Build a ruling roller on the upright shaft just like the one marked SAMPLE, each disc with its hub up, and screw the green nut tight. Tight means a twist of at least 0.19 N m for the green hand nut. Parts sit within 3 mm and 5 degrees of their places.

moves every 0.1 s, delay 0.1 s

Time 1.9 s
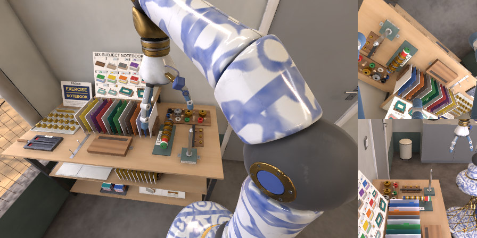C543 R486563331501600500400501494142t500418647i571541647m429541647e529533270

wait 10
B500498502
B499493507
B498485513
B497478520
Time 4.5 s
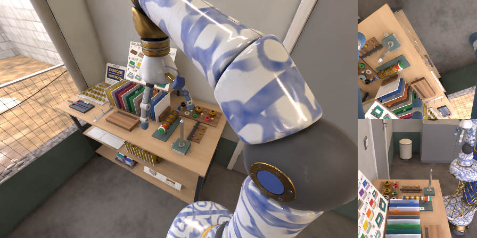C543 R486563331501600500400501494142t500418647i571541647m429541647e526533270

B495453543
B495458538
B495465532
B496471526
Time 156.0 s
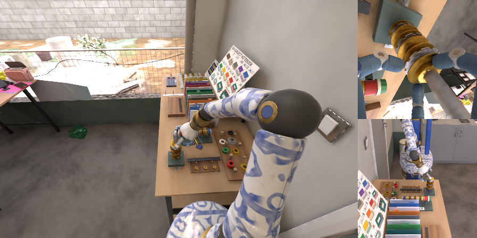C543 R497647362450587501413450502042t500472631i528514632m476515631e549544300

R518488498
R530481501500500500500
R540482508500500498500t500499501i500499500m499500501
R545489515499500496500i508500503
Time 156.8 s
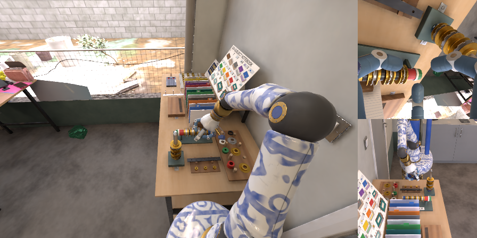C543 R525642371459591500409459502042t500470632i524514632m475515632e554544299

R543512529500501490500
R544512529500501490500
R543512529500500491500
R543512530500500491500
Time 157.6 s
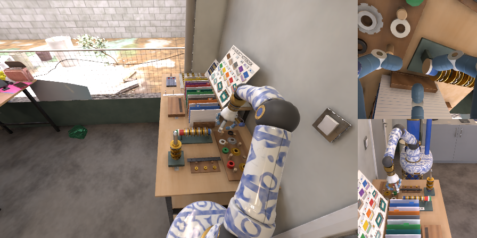C543 R562652396483599499402483505043t500470633i526515633m475515632e562562318

R542517528500501491500
R539523527500500491500
R531534522500500492500
R522541516500501494500
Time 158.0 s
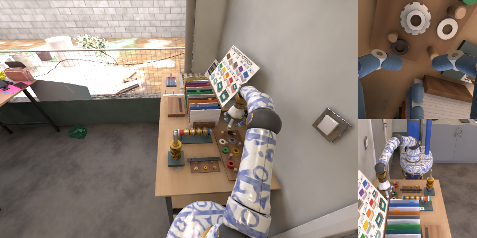C543 R579659407494600497400494505043t500470633i526515633m475515632e564578329

R512538509
R505528505
R501516502
hold
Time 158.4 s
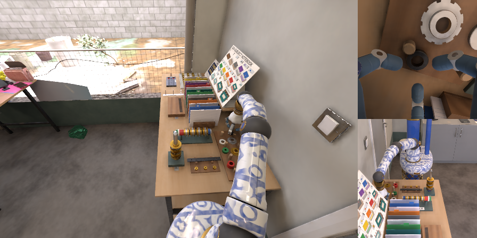C543 R583673410498600497400498506043t500470633i526515633m475515632e565592335

hold
hold
hold
R500506500
R500512500500501500500
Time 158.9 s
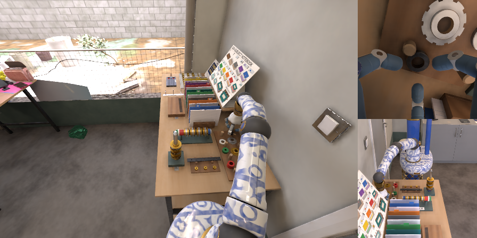C543 R583674410498600498400498506043t500470633i526515633m475515632e565592335

R500515500
R500513500
R500508500
hold
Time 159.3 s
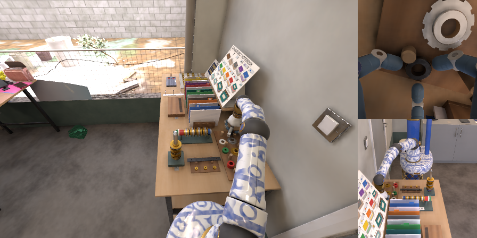C543 R583679410498600498400498507043t500470633i526515633m475515632e565595335

hold
hold
Rt500506500i495497500m504497501
Ri491495500m509494501
Rt500505500i495497500
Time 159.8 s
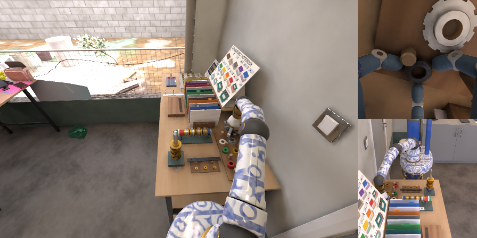C543 R583680410498600498400498507041t500471633i525514633m475515633e565595336

Rt500503500i495497500m505497500
Rt500501499i497498498m503499498
Rt500504496i492495494m507496494
Rt500508495i487493491m512493491
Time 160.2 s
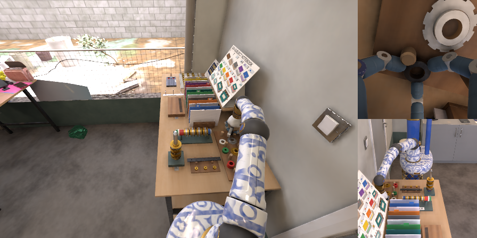C543 R583680410498600498400498507031t500475633i520511633m480511634e565595336

Rt500508495m513493491
Rt500508496m512494493
hold
hold
hold
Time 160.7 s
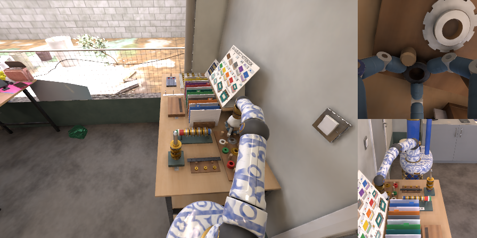C543 R583680410498600498400498507029t500476632i519511632m481510632e565595336

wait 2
R500495500
R499488501
R498475501
R497462500
R494452497
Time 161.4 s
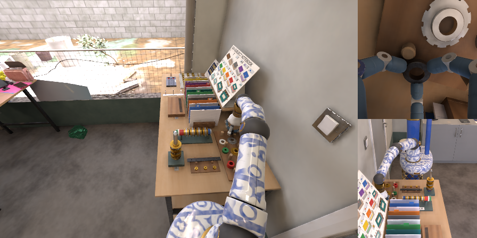C543 R583675411498600498400498507029t500476632i519511632m481510632e565593335

R489448494500499500500
R483449491
R476452487i489492493
R470457483500499500500
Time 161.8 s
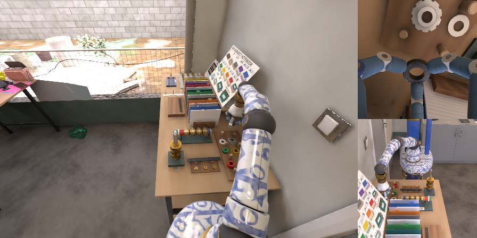C543 R579655408499600498400499506029t500476632i519511632m481510632e562580331

R464462480
R460468478
R456474477499499500500
R455479475
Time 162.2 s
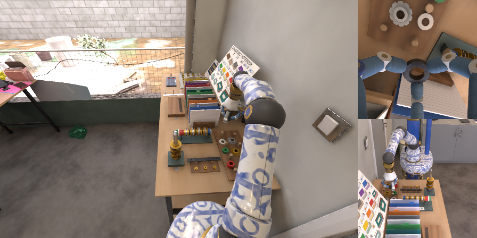C543 R565639401499600499400499506029t500476632i520511632m481511632e556563321

R453481475499499500500
R453482474500499500500
R453482475
R453482474
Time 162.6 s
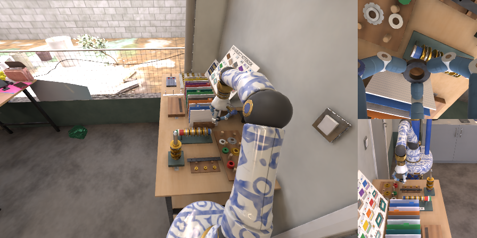C543 R544630389500600500400500504029t500476632i520511632m481511632e545548308

R454482475499499500500
R453484475
R452486474
R452490474500499500500
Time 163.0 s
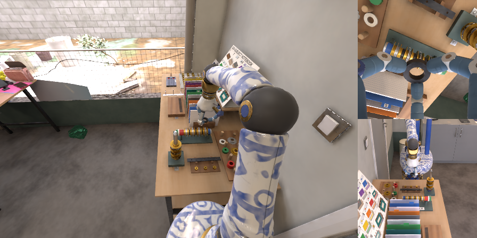C543 R527623379500600500400500503029t500476632i520511632m481511632e540543301

R452493474
R452497474
R454501474
R460503478
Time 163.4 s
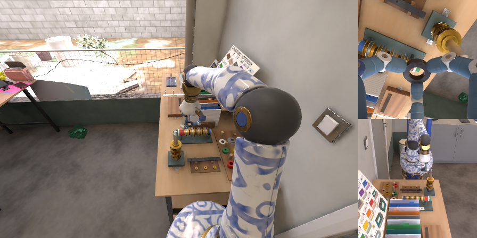C543 R507620368501600501400501502029t500476632i520511632m481511632e533539293

R470504484
R482503491
R493501496
R498500499
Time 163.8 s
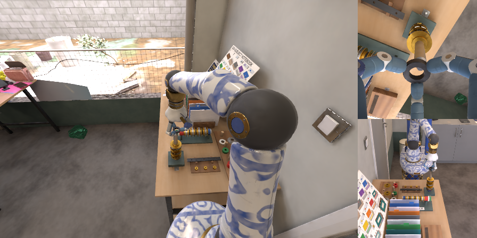C543 R494622361501600501400501502029t500476632i520511632m481511632e530538291

hold
hold
R501501500
R500503500
R499505500
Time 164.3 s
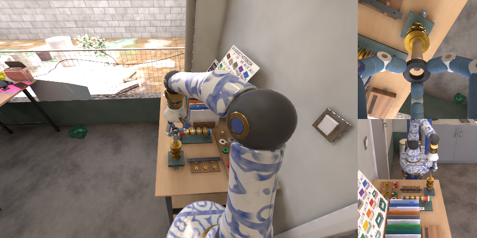C543 R494622361500600500400500502029t500476632i520511632m481511632e530538291

R499506500
R500506500
R501506500
R500506500
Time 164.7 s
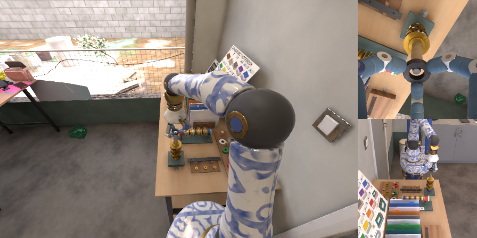C543 R493625361500600500400500502029t500476632i520511632m481511632e530539292

R500506500
R500505500m511494494
R500505500
R500506500
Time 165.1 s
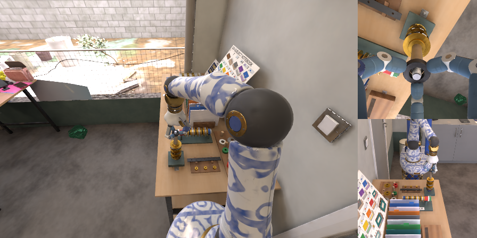C543 R493627361500600500400500502029t500476632i520511632m481511632e530539292

R501506501
R502505503
R502503503
R502502503
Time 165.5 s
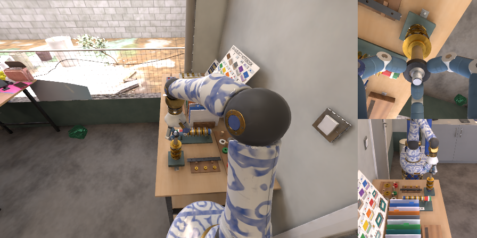C543 R494629361500600500400500502029t500476632i520511632m481511632e530539294

hold
Rm509493495
hold
R503500503t500506497i490494495m507494496
R504500505t500502499i496498499m503498499
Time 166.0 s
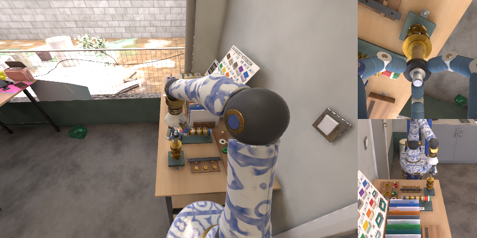C543 R494630362500600500400500502029t500476632i521511632m482511632e530539294

R505501507t500499500i500499500m500501500
R506503507t500498500i500500499m499501500
R507505506t500497500i499499499m497501500
R507506504t500497500i497498498m497501500
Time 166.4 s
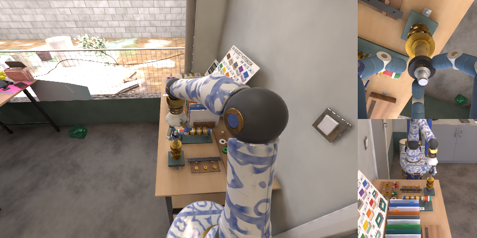C543 R495630363500600500400500502035t500475632i528514634m482512632e530540295

R507507502500500501500t500495500i497499498m494503500
R507508501500500505500t500496501m494503500
R506509501501500511500i494499498
R504511501501500515500i493499498
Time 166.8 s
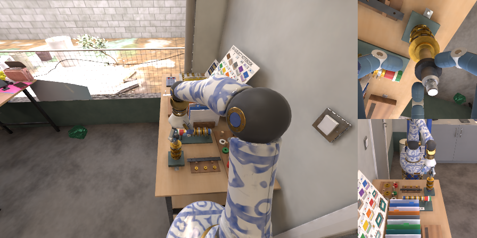C543 R497633363495600500400495502045t500470632i531515634m476514632e531540295

R503513501501500517500i492500497
R502515502501500518500
R501515503501500519500i492499498
R501516503501501519500i491499498
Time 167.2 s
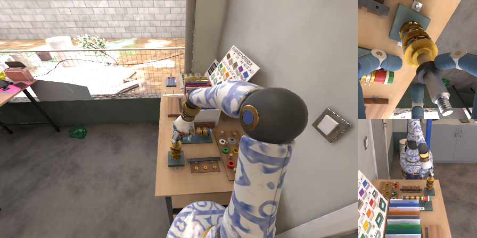C543 R497639363472596500404472501046t500470632i529516632m475515632e537540295

R501516503501501518500i491498498
R501515502501501513500i490498498
R501513502501500508500i490497498
R501508503500500504500i490497497
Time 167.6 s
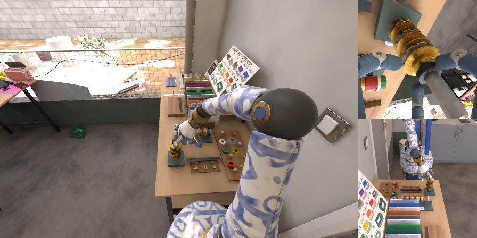C543 R496645363452588501412452502046t500470632i529517633m475515632e545542298

Ri489497497
R501501503i489496497
hold
R501500503
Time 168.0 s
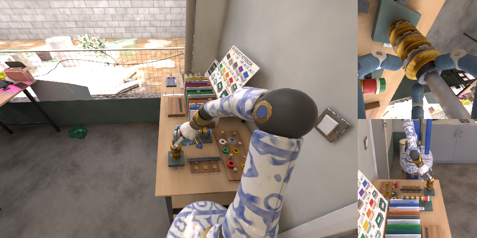C543 R496646363450587500413450501045t500470632i528517633m475515632e546543300

R504499499i488495496
R508496496
R520488496
R532480498
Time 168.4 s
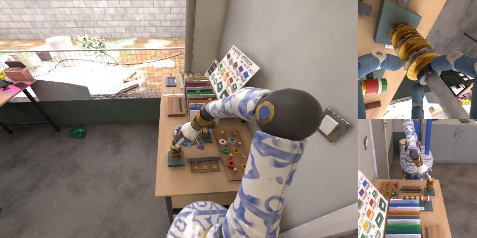C543 R498645361450587501413450501041t500470632i523513632m475515632e547542298

R542483497500502497500i500500499
R548490494500503494500i507502502
R551501492499504492500i508503503
R552509491499505491500
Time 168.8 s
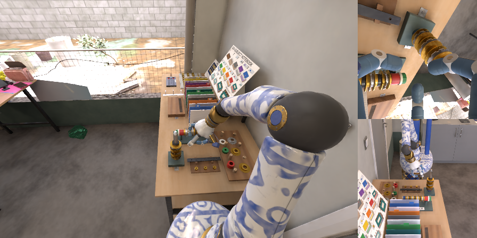C543 R519640359456590503410456505041t500470632i523514631m475515632e548539289

R552513491498505490500i503501501
R553513490498505489500
R552514490498505489500
R552514490498505489500
